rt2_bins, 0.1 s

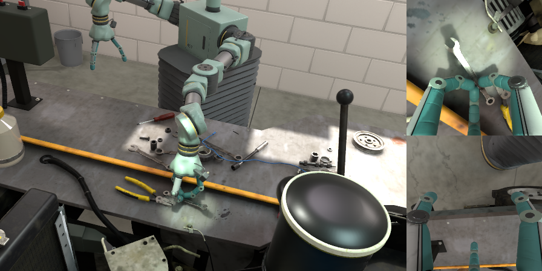R 507 -106 122, 0 0 -100, 0 100 0, 142, tips 0 -82 147, 71 41 147, -71 41 147. L 641 591 -13, 21 19 -96, 90 36 26, 6, tips 0 17 134, 6 -5 132, -8 -4 132. Camera 1146 1161 796, -56 -57 -60, -75 65 9

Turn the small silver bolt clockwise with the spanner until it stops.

0 128 128 128 128 128 128 0 128 128 128 128 128 128 128 128 128 129 129 128 136 130 120 255 128 128 128 128 128 128 128 128 128
